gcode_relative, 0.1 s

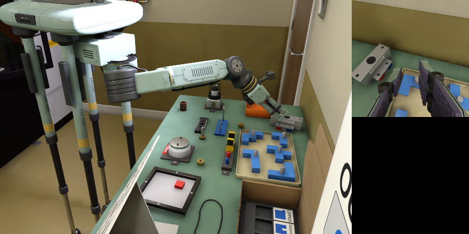R 813 162 124, 62 42 -66, 56 -83 0, 28. Base. Camera 1022 -822 596, -49 74 -46, 84 54 -1

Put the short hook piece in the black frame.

G91 G1 X5.8 Y-0.1 Z-7.0 A0.3 B0.0 C-1.0 S24.1
